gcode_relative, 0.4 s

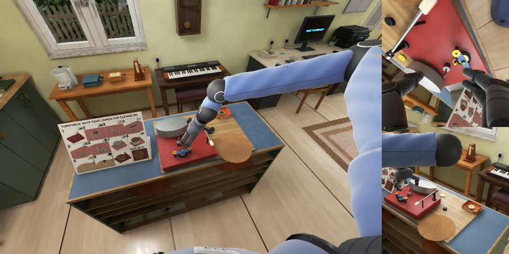R 685 -63 1044, 33 29 -90, -85 50 -15, 89, tips 0 -61 177, 15 49 178, -15 51 178. Base. Head -7 46. Camera 137 -16 1683, 69 -8 -72, -12 -99 0

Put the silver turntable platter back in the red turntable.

G91 G1 X12.3 Y-2.5 Z1.7 A17.2 B4.4 C-21.1 S63.4
M100 (thumb) 0.0 12.9 0.0
M100 (index) 0.0 -5.2 0.0
M100 (middle) 0.0 -8.4 0.0
